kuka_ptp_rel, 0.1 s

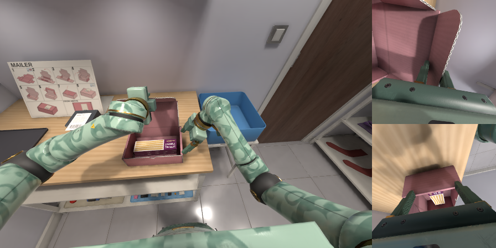R joints 33 6 -26 102 93 -130 1, 445 -24 83, 1 52 -85, -100 2 0, 100. L joints 59 30 -62 127 44 -117 16, 528 107 248, 90 -1 -44, 44 0 90, 25. Torso joints 359. Base. Head -5 49. Camera 134 -7 544, 66 -5 -75, -8 -100 0

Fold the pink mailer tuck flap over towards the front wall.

R: GRIP(99.8)
L: PTP_REL {A1 -0.86, A2 1.19, A3 -3.14, A4 0.40, A5 -8.09, A6 3.29, A7 1.05}
L: GRIP(20.1)
